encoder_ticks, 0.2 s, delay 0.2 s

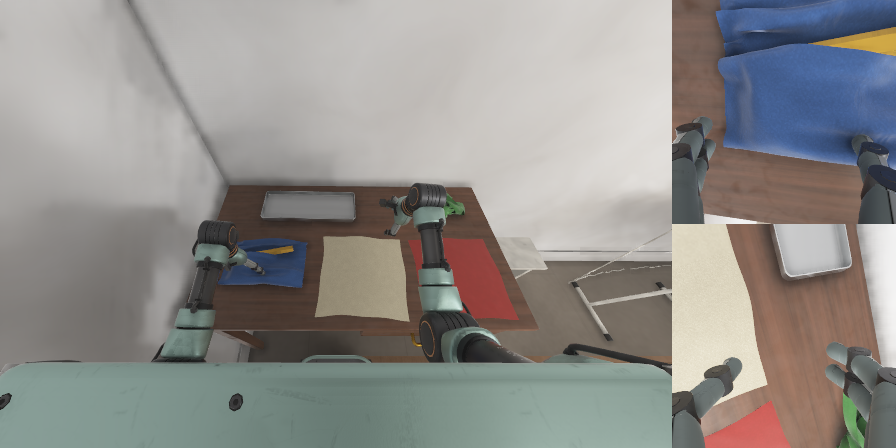R joints 17 -2 92 8 -87 12, 590 -173 927, 37 15 -91, 92 -22 34, 79, tips 0 -49 146, 12 47 147, -12 47 147. L joints 2 12 100 5 -102 91, 428 339 844, 0 10 -99, 0 -99 -10, 126, tips 0 74 146, 12 -75 147, -12 -74 147. Torso joints 807. Base. Head 0 55. Camera 125 24 1560, 57 -1 -82, 0 -100 2
2243,2027,3099,2137,1057,2188,79,0,-49,146,12,47,147,-12,47,147,2070,2183,3188,2106,890,3078,126,0,74,146,12,-75,147,-12,-74,147,807,0,0,2048,2049,2673

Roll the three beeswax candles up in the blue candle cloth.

2243,2027,3099,2137,1057,2189,80,0,-49,146,12,48,146,-12,48,147,2050,2185,3206,2106,891,3082,126,0,73,146,12,-74,147,-12,-73,147,807,0,0,2048,2049,2673
